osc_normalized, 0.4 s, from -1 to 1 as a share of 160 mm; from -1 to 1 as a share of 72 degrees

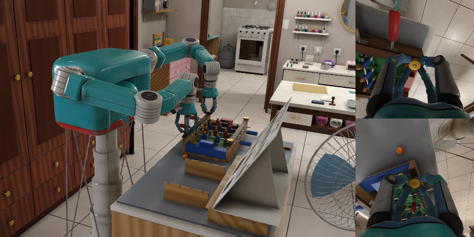R 371 68 112, 1 0 -100, -48 88 -1, 23, tips 0 -18 123, 18 0 123, 0 18 123, -18 0 124. L 349 378 110, 0 1 -100, -91 42 1, 23, tips 0 18 123, 19 0 123, 0 -18 124, -19 0 124. Base. Camera 963 -1267 675, -41 85 -33, 90 44 4

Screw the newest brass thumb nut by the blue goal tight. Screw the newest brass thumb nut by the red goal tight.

[0.000, 0.000, 0.000, 0.000, 0.000, 0.000, 0.55, 0.000, -0.012, -0.003, 0.023, 0.000, -0.003, 0.000, 0.011, -0.005, -0.017, 0.000, -0.003, 0.000, 0.000, 0.000, 0.000, 0.000, -0.002, 0.54, 0.000, 0.009, 0.002, 0.012, 0.000, -0.004, 0.000, -0.022, -0.004, -0.010, 0.000, -0.005, 0.000, 0.000, 0.000]
